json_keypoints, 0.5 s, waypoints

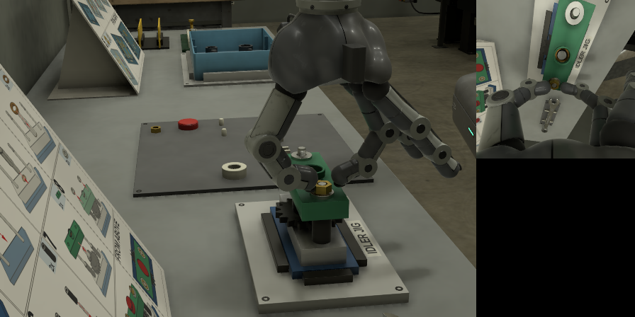R 367 359 966, 0 0 -100, -91 -41 0, 16, tips 0 -21 158, 30 124 157, 0 19 160, -30 125 157. Camera 372 994 1231, 12 -93 -35, -99 -12 -2
{"arm": {"points": [366.9, 359.4, 1086.3, 383.3, 366.7, 966.3, 350.5, 351.9, 966.3], "thumb": [0.0, -20.8, 158.3], "index": [30.3, 124.3, 156.9], "middle": [0.0, 18.6, 160.3], "ring": [-30.3, 124.7, 156.8]}}

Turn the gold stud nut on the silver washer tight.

{"arm": {"points": [366.9, 359.6, 1086.3, 376.0, 363.6, 966.3, 357.7, 355.4, 966.3], "thumb": [0.0, -15.9, 156.7], "index": [30.3, 123.7, 157.6], "middle": [0.0, 9.5, 157.5], "ring": [-30.3, 123.7, 157.8]}}
